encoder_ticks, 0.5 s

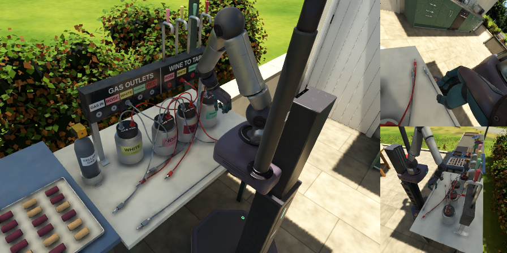R joints -26 29 -39 120 -7 60 142, 332 -116 270, 8 -1 -100, -85 -52 -7, 20, tips 15 29 124, 24 64 125, 6 64 125, -10 40 66, -21 39 60. Torso joints 770. Base. Camera -287 766 993, 53 -57 -62, -70 -71 5
1749,2378,1602,3417,1964,2728,3663,20,15,29,124,24,64,125,6,64,125,-10,40,66,-21,39,60,770,0,0,2048

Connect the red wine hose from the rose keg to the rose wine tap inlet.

2021,2594,1617,3328,2091,2659,3614,20,15,29,124,24,65,125,6,64,125,-10,40,66,-21,38,59,770,0,0,2048
